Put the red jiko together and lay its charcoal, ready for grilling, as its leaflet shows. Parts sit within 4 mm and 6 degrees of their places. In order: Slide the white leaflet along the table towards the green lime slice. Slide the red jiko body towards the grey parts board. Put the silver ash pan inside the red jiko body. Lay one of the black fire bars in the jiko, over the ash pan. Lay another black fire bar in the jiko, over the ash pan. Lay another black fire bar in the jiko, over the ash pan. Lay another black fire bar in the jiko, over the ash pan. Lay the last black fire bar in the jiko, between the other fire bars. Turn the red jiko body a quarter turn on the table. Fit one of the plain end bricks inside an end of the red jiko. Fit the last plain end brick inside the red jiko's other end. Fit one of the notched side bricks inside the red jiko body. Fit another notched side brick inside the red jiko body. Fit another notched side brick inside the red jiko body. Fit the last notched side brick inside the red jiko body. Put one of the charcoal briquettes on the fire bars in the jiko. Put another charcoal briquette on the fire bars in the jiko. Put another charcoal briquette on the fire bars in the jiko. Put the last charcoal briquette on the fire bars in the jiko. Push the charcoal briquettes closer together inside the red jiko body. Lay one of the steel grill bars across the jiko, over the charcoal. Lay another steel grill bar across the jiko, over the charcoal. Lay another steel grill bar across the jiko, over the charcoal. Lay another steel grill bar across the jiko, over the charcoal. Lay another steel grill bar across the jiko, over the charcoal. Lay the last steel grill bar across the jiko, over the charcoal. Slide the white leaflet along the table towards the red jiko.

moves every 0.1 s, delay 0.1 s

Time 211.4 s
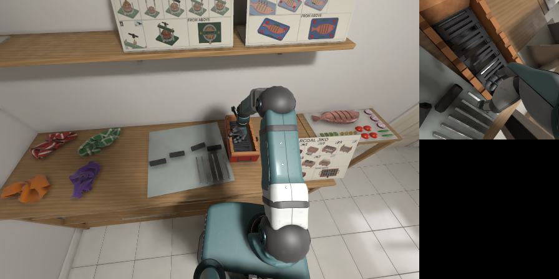C554 R534692392441578481579561507039t515520624i521574625m504574625e544569335 E507555

Rt500481501i497521501m501478480
Rt500475500i495523500m502473461
Rt501479499i495520497m502482457
Rt500485497i497512497m501493473
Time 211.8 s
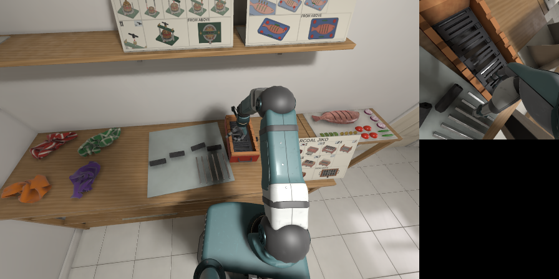C554 R534692392441578481579561507059t515498625i517597626m505546594e544569335 E507555

hold
Rt500496499m500500497
hold
R501492500t500516501i500489501
R500479500t500512502i500489502
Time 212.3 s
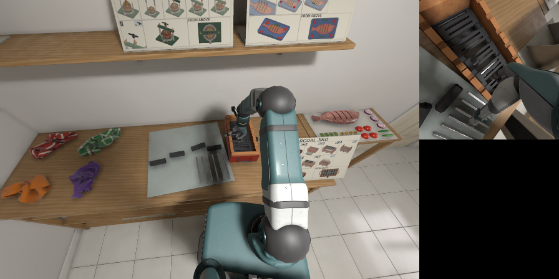C554 R534692392441578481579561507072t515488623i515606624m506544575e544569335 E507555

R491472500501495500500t500511501i500487501
R473476499502486501500t500506500i499488500
R455491498503478501500i500489500
R443508497503473501500t500503499i500489500
